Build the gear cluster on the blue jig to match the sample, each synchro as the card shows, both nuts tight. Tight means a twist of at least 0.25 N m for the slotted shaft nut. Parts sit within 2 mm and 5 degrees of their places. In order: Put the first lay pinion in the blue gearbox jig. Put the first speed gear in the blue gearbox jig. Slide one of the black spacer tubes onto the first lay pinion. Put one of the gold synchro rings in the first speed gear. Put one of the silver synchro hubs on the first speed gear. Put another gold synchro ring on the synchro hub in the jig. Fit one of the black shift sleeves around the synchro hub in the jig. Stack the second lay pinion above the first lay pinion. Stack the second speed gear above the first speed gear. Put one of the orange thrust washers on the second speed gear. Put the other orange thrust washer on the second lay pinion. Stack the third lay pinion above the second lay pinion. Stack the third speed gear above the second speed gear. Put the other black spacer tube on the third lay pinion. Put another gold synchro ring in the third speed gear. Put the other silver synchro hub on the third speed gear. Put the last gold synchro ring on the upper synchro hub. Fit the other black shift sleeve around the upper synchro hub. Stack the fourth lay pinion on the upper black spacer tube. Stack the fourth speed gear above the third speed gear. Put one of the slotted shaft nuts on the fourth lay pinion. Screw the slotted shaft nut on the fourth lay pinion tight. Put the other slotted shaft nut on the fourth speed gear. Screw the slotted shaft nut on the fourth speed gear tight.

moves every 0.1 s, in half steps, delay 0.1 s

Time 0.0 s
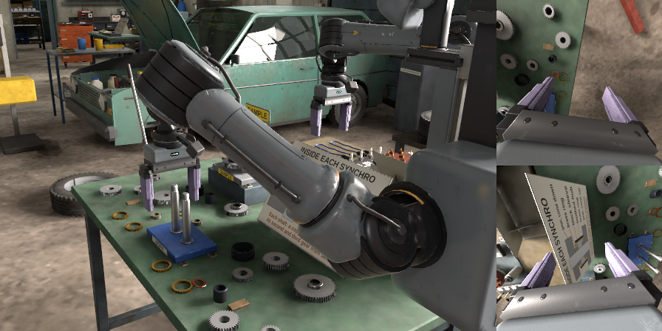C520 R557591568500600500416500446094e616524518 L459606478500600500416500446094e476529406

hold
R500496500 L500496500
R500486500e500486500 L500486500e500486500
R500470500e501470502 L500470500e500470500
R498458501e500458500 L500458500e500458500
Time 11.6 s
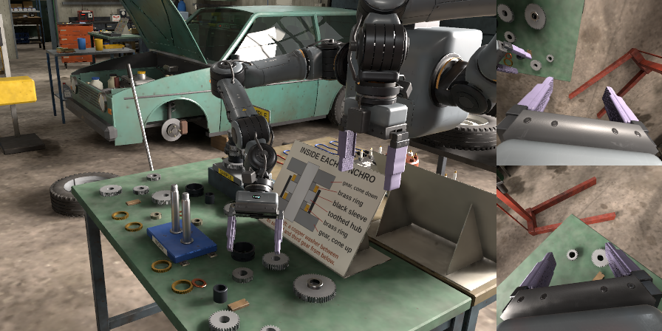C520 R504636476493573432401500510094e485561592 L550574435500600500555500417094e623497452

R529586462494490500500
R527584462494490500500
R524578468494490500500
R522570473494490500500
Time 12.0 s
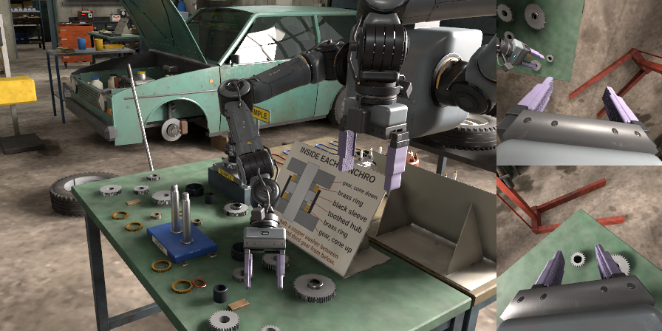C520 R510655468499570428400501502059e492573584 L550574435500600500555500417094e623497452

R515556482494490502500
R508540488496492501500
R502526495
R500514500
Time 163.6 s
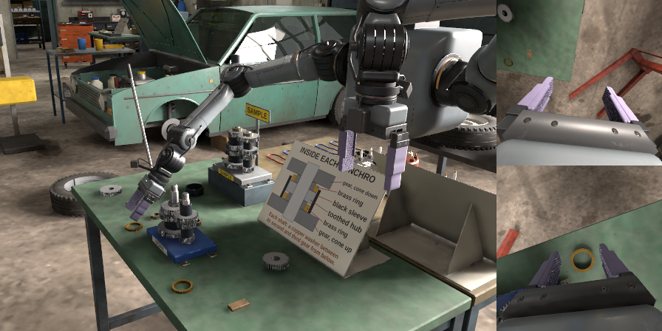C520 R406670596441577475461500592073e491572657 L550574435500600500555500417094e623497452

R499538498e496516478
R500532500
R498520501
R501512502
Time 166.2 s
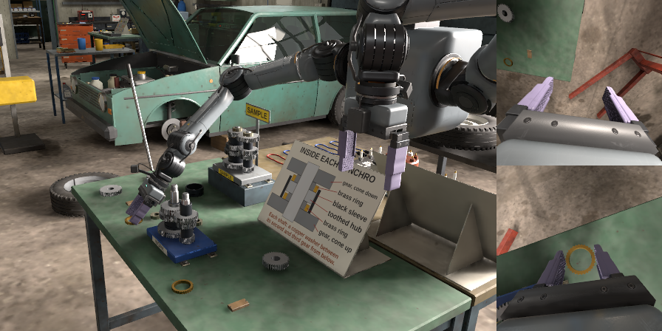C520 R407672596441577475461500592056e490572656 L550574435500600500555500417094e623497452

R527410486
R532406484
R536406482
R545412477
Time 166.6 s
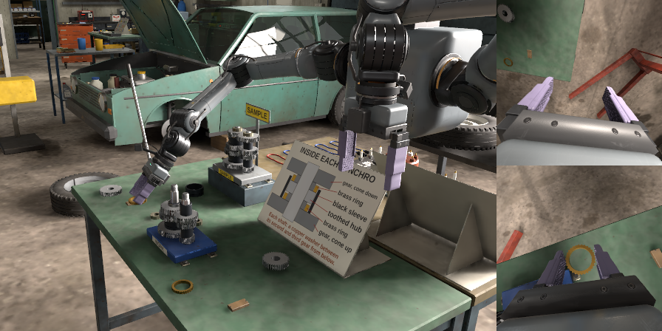C520 R412652593441577475461500592056e493563665 L550574435500600500555500417094e623497452

R556422473
R569436466
R578452463
R582470461e497486499
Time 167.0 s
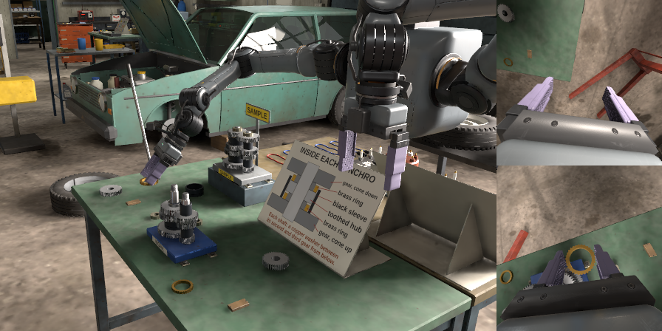C520 R424635588441576475461500592056e496557671 L550574435500600500555500417094e623497452

R575484466
R558494472
R543502478
R523506487
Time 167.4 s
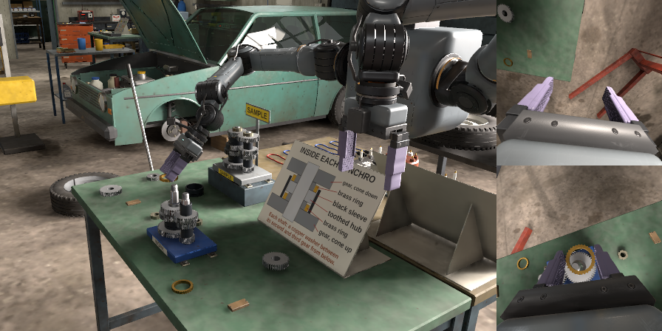C520 R441630580441576475461500592056e495556670 L550574435500600500555500417094e623497452

R507508495
R500506500
hold
hold
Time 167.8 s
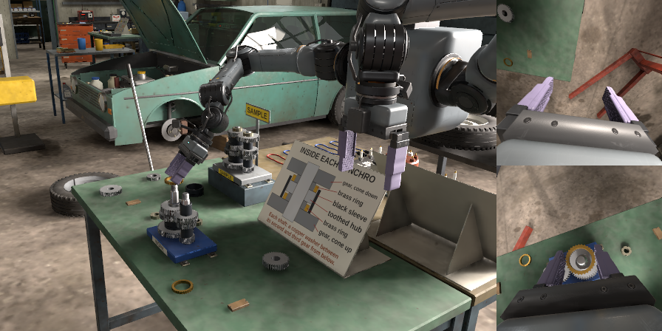C520 R443632579441577475461500592056e495556669 L550574435500600500555500417094e623497452

hold
R501510502
R503520501
R504522500
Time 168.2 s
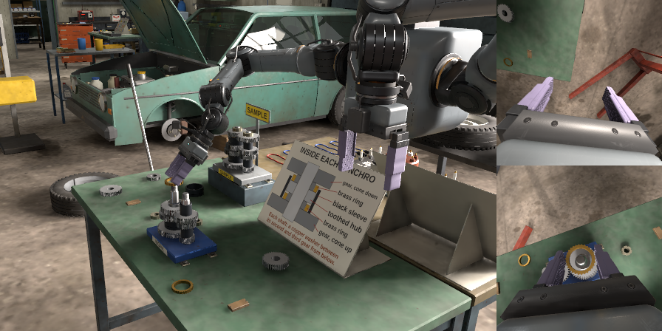C520 R443633579441577475461500592056e495557669 L550574435500600500555500417094e623497452

R505522502
R503526501
R502530499499500503500
R502534499495500510500
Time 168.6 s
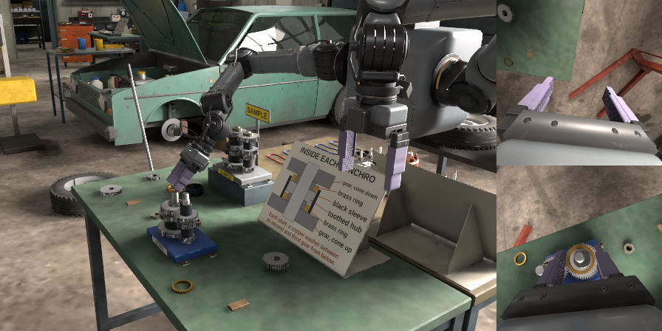C520 R444639579441577475461500592056e495558669 L550574435500600500555500417094e623497452

R502536499494500517500
R503530501494500517500
R501522502493500515500
R501516502
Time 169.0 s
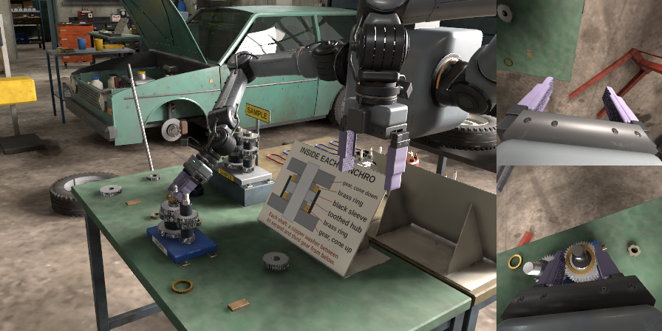C520 R444646579433569472461500592056e496562670 L550574435500600500555500417094e623497452

R501512502
R497506499
R495504498
R495504498501500497500
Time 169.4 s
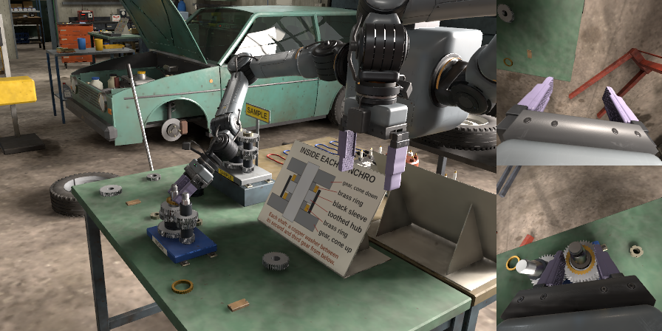C520 R444648579431566471461500592056e497564671 L550574435500600500555500417094e623497452

R495504498502500495500
R495504498504500492500
R497504499505500490500
R497502499506500487500
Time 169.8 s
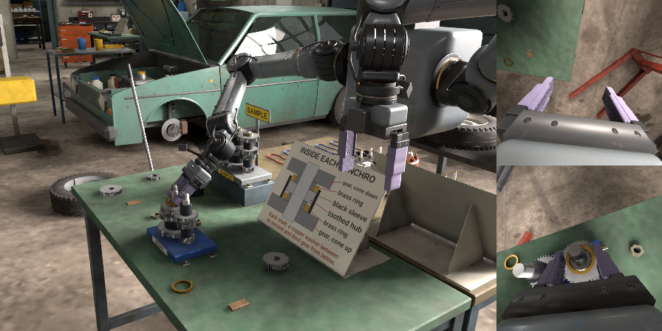C520 R443649579434570472461500592056e496564669 L550574435500600500555500417094e623497452

R497502499505500485500
R498502501505500490500
hold
R500500500
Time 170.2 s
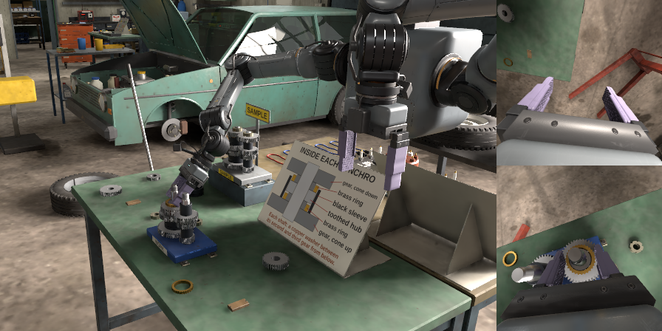C520 R443650579441576475461500592056e494563667 L550574435500600500555500417094e623497452

hold
hold
R500504500
R500506500500500500510
R500504500
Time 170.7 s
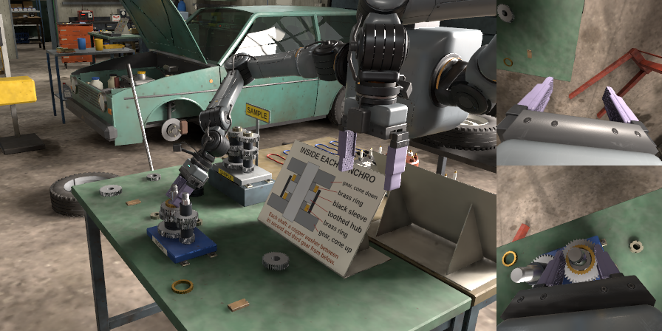C520 R443650579441576475461500592056e494563667 L550574435500600500555500417094e623497452

hold
hold
hold
hold
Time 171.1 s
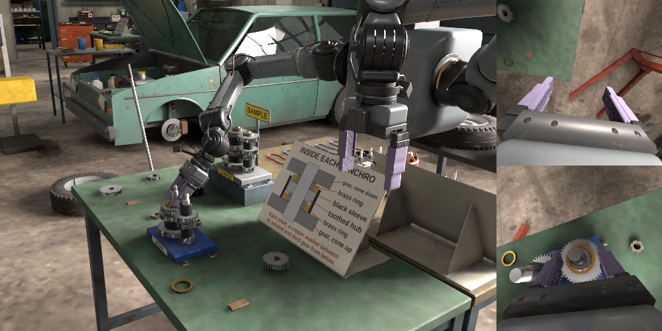C520 R443651579441576475461500592066e494563666 L550574435500600500555500417094e623497452

R503498501
R513488506
R525476510500500500508
R538468516500502500500
